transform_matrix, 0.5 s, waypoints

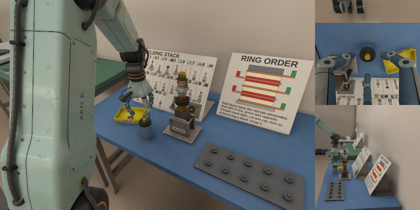R 385 177 134, -1 -1 -100, 50 87 -1, 70, tips 0 -43 146, 38 21 146, -37 21 146. Base. Camera -42 -220 559, 66 50 -57, 55 -83 -8
matrix: -0.868 0.497 -0.006 0.385 0.497 0.868 -0.013 0.177 -0.002 -0.015 -1.000 0.134; gripper: 0.070; thumb: 0.000 -0.043 0.146; index: 0.038 0.021 0.146; middle: -0.037 0.021 0.146
base: 0.000 0.000 0.000

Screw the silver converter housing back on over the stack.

matrix: -0.866 0.501 -0.002 0.385 0.501 0.866 -0.011 0.177 -0.004 -0.010 -1.000 0.126; middle: -0.037 0.022 0.146
